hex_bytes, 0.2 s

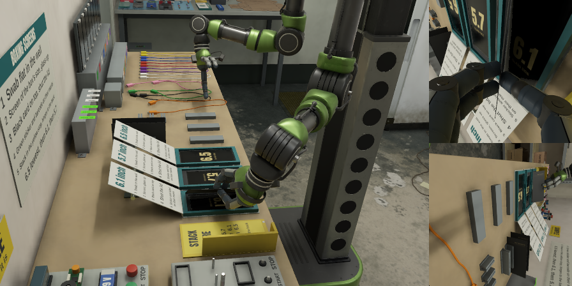R 5 557 1420, 22 45 -86, 11 -89 -44, 126, tips 0 -86 139, 12 84 140, -12 85 140. L 46 601 816, -48 59 65, 6 76 -65, 0, tips 0 6 145, 12 -7 146, -12 -7 146. Base. Camera 1463, 2 50 87, 100 -5 0

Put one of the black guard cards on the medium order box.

80080080080080080000080080080080080080080080080081980080C7FA81A7E4FF8800800800800800800800800800800800800
